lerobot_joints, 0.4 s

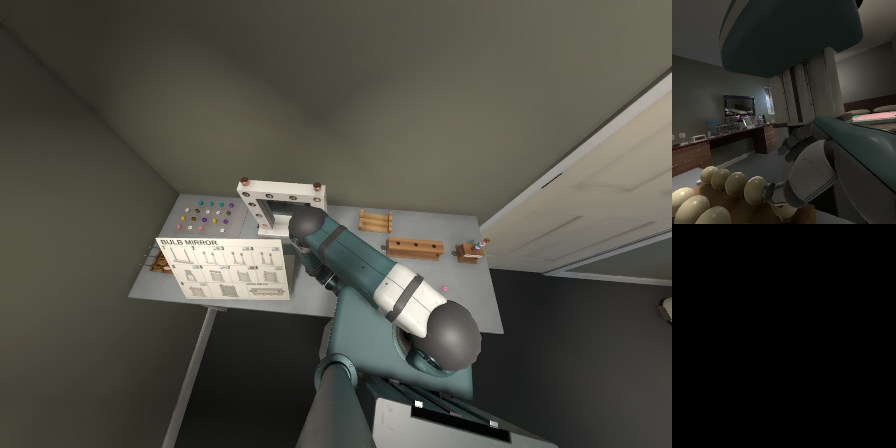R joints -61 87 96 82 -127, 155 99 91, 6 -90 -44, -87 -26 41, 45, tips 15 16 125, 21 77 126, 4 77 126. Torso joints 795. Base. Head 12 62. Camera 3 187 948, 46 10 -88, 22 -98 0
{"j1.pos": -61.3, "j2.pos": 86.8, "j3.pos": 95.6, "j4.pos": 81.5, "j5.pos": -126.6, "grip.pos": 47, "thumb_x.pos": 15.1, "thumb_y.pos": 16.5, "thumb_z.pos": 124.5, "index_x.pos": 21.2, "index_y.pos": 77.1, "index_z.pos": 125.8, "middle_x.pos": 3.8, "middle_y.pos": 76.7, "middle_z.pos": 125.6, "t1.pos": 795.2, "forward.pos": 0.0, "left.pos": 0.0, "turn_left.pos": 0.0, "pan.pos": 12.5, "tilt.pos": 62.0}

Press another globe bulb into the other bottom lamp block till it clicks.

{"j1.pos": -61.2, "j2.pos": 87.7, "j3.pos": 94.6, "j4.pos": 81.8, "j5.pos": -126.5, "grip.pos": 47, "thumb_x.pos": 15.2, "thumb_y.pos": 16.0, "thumb_z.pos": 124.5, "index_x.pos": 21.2, "index_y.pos": 76.9, "index_z.pos": 125.8, "middle_x.pos": 3.6, "middle_y.pos": 77.2, "middle_z.pos": 125.6, "t1.pos": 796.1, "forward.pos": -0.1, "left.pos": 0.0, "turn_left.pos": 0.0, "pan.pos": 12.4, "tilt.pos": 62.0}
